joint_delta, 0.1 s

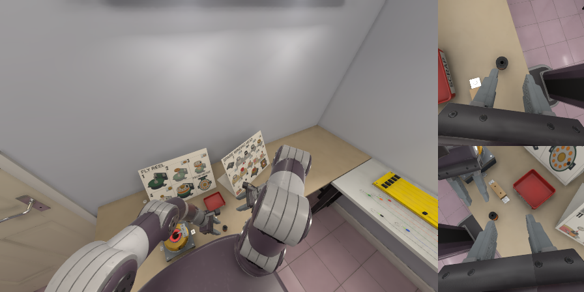R joints 56 6 79 84 53 44 15, 280 -293 185, 31 53 -79, 87 -50 0, 50. L joints -43 33 80 48 75 33 37, 254 -150 89, -26 -48 -84, -90 44 2, 43. Torso joints 857. Base. Camera 15 -40 938, 65 -33 -69, -45 -89 0

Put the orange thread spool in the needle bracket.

L460527537428647471493500 B500500500
